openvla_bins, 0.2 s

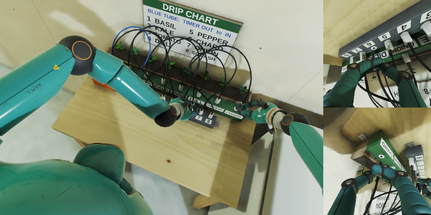R 328 -7 846, -25 -24 94, -84 54 -9, 0, tips 0 -6 144, 12 -3 142, -12 15 147. L 114 -8 870, 44 -14 89, -59 -79 17, 0, tips 0 8 145, 12 4 141, -12 -14 147. Base. Camera 1567, 3 -48 -88

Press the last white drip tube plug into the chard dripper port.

128 131 133 129 128 128 0 128 128 128 128 128 128 128 128 128 128 131 133 129 128 128 0 128 134 133 128 124 131 128 124 131 128 128 128
